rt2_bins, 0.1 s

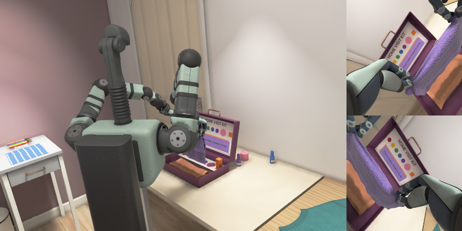R 452 -193 240, 0 0 -100, 89 -45 0, 2, tips 11 28 105, 21 41 105, 5 44 106, -9 36 47. L 566 -44 240, -1 -1 -100, -68 73 0, 0, tips 14 -29 105, 21 -42 105, 5 -39 105, -9 -36 47. Base. Camera -881 -502 798, 91 29 -30, 27 -96 -11

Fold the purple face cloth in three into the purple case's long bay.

0 128 128 128 128 128 128 255 128 128 128 128 128 128 128 128 128 128 128 128 128 128 128 128 128 128 255 128 128 128 128 128 128 128 128 128 128 128 128 128 128 128
